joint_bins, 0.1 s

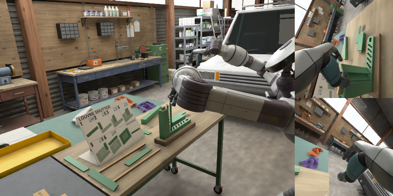R joints 146 87 -88 110 -135 78 -126, 687 -658 424, 39 -30 -87, 70 -52 49, 57, tips 22 19 153, 29 96 155, 6 97 155. L joints 138 24 -97 106 68 -57 19, 744 -132 242, 42 17 -89, -41 91 -2, 29, tips 24 -24 133, 24 -92 135, 9 -54 92. Torso joints 397. Base. Camera 385 1166 708, 36 -89 -30, -93 -36 -6

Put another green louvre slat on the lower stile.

128 128 128 128 128 128 128 122 128 128 128 128 128 128 128 128 128 130 128 130 127 132 126 126 62 128 128 128 128 128 128 128 128 128 128 128 128 128
